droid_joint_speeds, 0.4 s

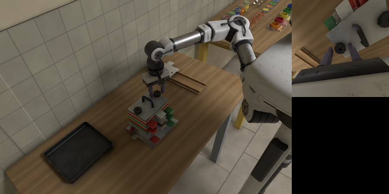R joints 41 107 -84 118 -72 87 88, 633 144 163, -1 0 -100, 19 98 0, 48. Torso joints 665. Base. Camera 53 582 856, 60 -39 -70, -60 -80 -7

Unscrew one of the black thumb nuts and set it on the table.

[0.00, 0.00, -0.01, 0.00, -0.01, -0.01, 0.00, 0.80, 0.000, 0.000, 0.000, 0.000]
